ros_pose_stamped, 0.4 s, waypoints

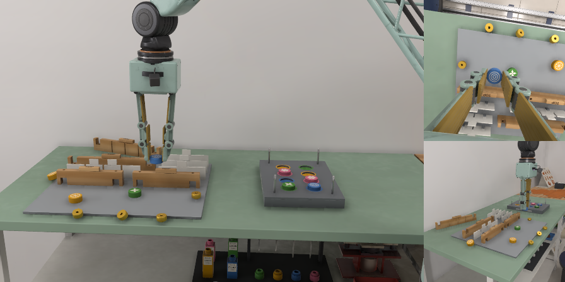R 800 152 145, 2 2 -100, 80 60 2, 34. Base. Camera -81 958 530, 62 -73 -29, -76 -65 0
pose: {position: {x: 0.7997, y: 0.1518, z: 0.1450}, orientation: {x: 0.449, y: 0.893, z: 0.011, w: 0.005}}
gripper: {position: 0.0342}
base: {forward: 0.0000, left: 0.0000, turn_left: 0.000}

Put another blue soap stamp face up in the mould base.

pose: {position: {x: 0.7084, y: 0.0323, z: 0.1450}, orientation: {x: 0.445, y: 0.895, z: -0.001, w: -0.001}}
gripper: {position: 0.0237}
